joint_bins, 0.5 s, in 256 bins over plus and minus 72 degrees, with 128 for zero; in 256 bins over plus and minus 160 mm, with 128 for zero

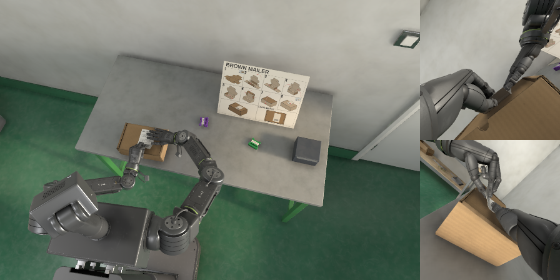R joints 52 20 -79 56 120 -38 -79, 552 -2 823, 6 29 -95, 19 94 30, 25, tips 46 87 62, 22 120 82, 3 129 85, -15 123 80, -34 103 72. L joints 25 32 -79 97 -67 -66 109, 506 74 878, 81 -6 -59, -58 5 -81, 0, tips 11 -31 105, 19 -41 105, 4 -41 104, -9 -36 47, -18 -35 42. Torso joints 801. Base. Camera -26 -365 2237, 40 8 -91, 14 -99 -3

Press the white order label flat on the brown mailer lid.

128 128 128 128 128 128 128 84 128 128 128 129 130 124 128 131 122 128 128 128 128 128 128 128 128 128 128 128 128 128 49 129 136 128 128 117 129 129 119 129 128 128 129 129 130 130 128 128 128 128
